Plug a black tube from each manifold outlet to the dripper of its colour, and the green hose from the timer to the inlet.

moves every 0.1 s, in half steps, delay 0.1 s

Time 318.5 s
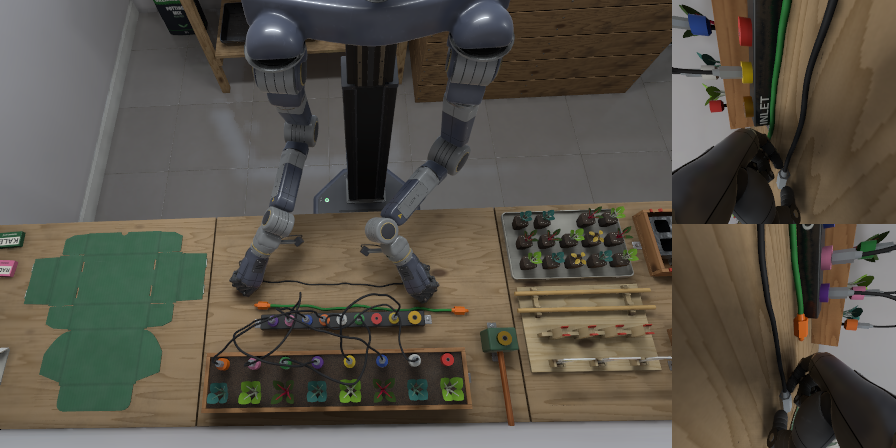C568 R420781324427568502504507400012t518527606i517566607m507543574r490541566l478539559e467747425 L556781317572569504499495600013t517473607i517434607m506457574r490460566l479461559e570746400

Rt500504500i501496500 Li500505500
Rt500503500i501495500 Li501505500
Ri501495500 Li501505500
Rt500502500i500495500 Lt500499500i500505500
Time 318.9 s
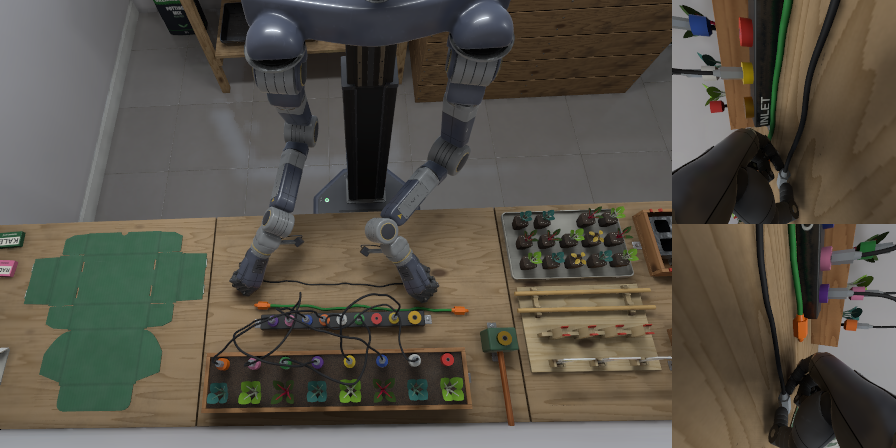C568 R420781324427568502504507400007t518532607i518563608m507543574r490541566l478539559e467747425 L556780317572569504499495600006t517468607i518437608m506457574r490460566l479461559e570746400

Rt500499500i500499500 Lt500498500i500504500
Rt501508495i502492495m500500499r500500498l501500499 Lt501497498i501504498
Rt502518489i503484489m500500497r500500497l501500497 Lt502487493i503513493m500500497r500500498l500500498
Rt503523485i505479485 Lt503480487i504520486r500500497
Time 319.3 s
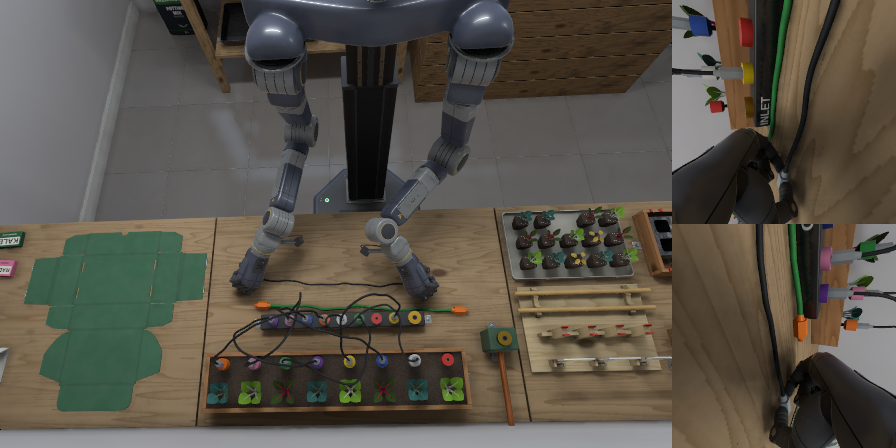C568 R420781324427568502504507400003t518533606i519559607m507543573r490541565l479539559e467747425 L556780317572569504499495600003t517467606i518440608m506457574r490460566l479461559e570746400

Rt503521487i503481488m500500497r500500497l501500497 L500504504t503479487m500500497l501500497
Rt503522487i503480488m500500497r500500497l501500498 Li503520487m500500497r500500497
Rm500500497l501500498 Lt502481488i503519489m500500497r500500497l501500498
R500502502t502520487i504481489m500500497r500500497l500500498 Lt502482489i503518490m500500497l500500498
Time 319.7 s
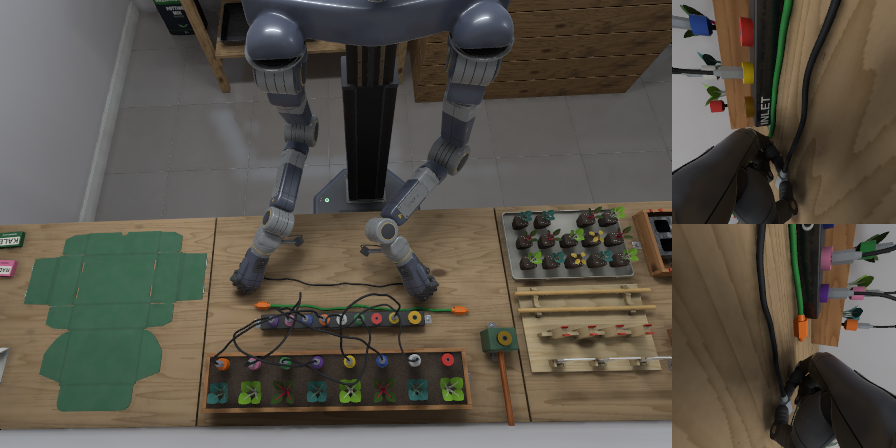C568 R420781324427568502504507400002t518534606i519559607m507543570r490540562l479539556e467747425 L556780317572569504499495600002t518466606i519441607m506456570r490460563l479461557e570746400

Rt502518489i504483490m500500497l500500498 Lt501483489i503516490m500500497r500500497l500500498
Rt501516490i503485491m500500497r500501497l500500498 Lt501485490i503515491m500500497l500500498
Rt501514491i503487492m500500497r500501497l500501498 Lt501487492i502513493m500500497r500499497l500499498
Rt501513492i502488493m500501498 Lt501488493i502512494m500500497l500499498
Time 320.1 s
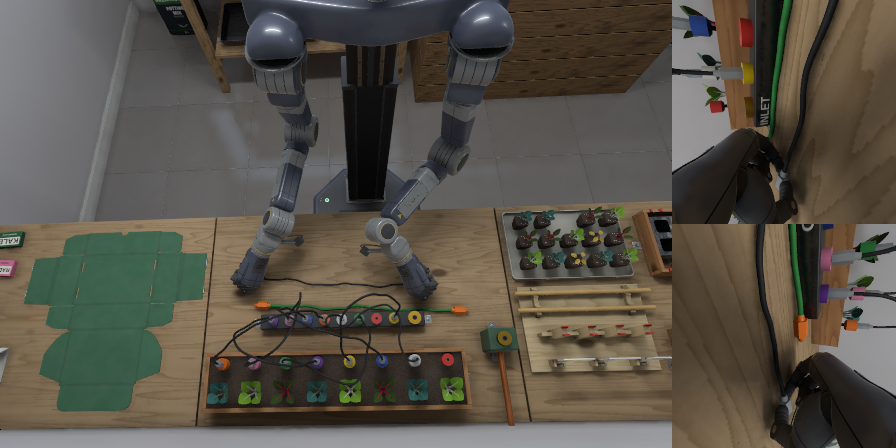C568 R420781324427568502504507400002t518534607i519559607m507543565r490541559l479539553e467747425 L556780317572569504499495600002t518466607i519441608m506456566r490460559l479460554e570746400

R500500502t501512493i502489494m500501498r500501498 L502502504t501489493i502511494m500499498r500499498l500499498
R500488502502500496500t501511493l500501499 L502490504502500504500t501489494m500499498r500499498
R502476502502500490500m500501499r500501499 L498480504502500510500t501490495i501510495m500499499l500499499
R504466502500502484500t500508495i501493497r500501499l500501499 L498466502500498516500t501492496i501508496r499499499
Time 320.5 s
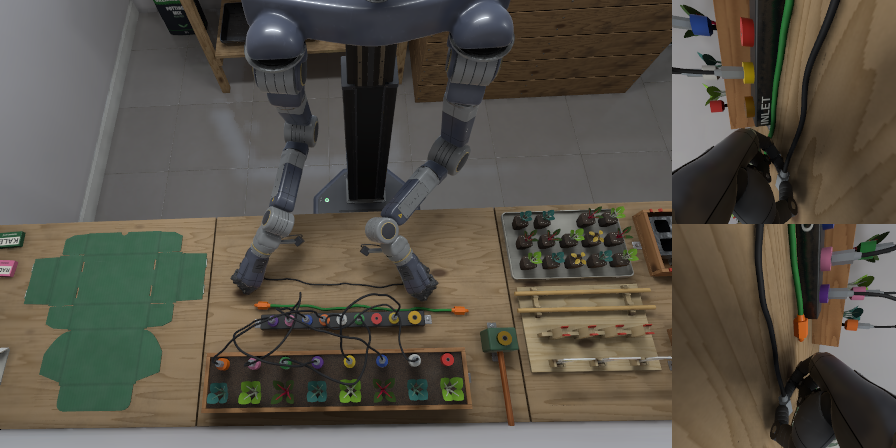C568 R420780324428570503504508400003t518534607i518558607m507544563r490542556l478541551e467747424 L556779317571571505499494600003t518466606i519442608m506455563r490459557l479459552e570746401

R504464502500502478500t500504497i501496499 L496464502500498522500t500495497i500505498r499499499l500499499
R506464502500502474500r500501499l500501500 L494464502500498526500t500496498i499504498r499498499
R508466500500502470500 L494466500500498530500
R508470500500502468500 L494470500500498530500r500499500
